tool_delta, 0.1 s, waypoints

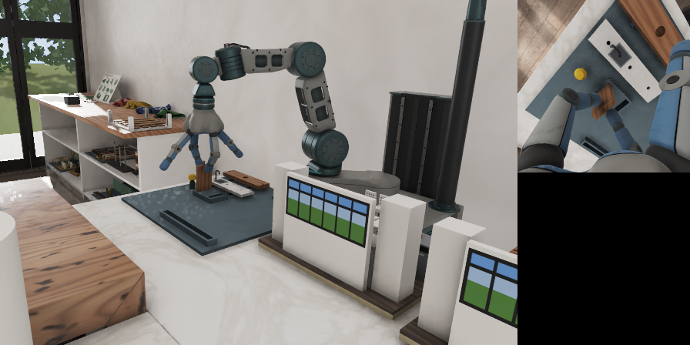R -145 311 1125, 0 100 0, 65 0 -76, 20, tips 0 -20 158, 124 0 138, 0 19 157, -124 0 138. Base. Camera 404, 1 28 96, 100 -3 0

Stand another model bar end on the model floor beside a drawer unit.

R500499500500500500490t500505500i500500500m500495500r500500500 B500500500
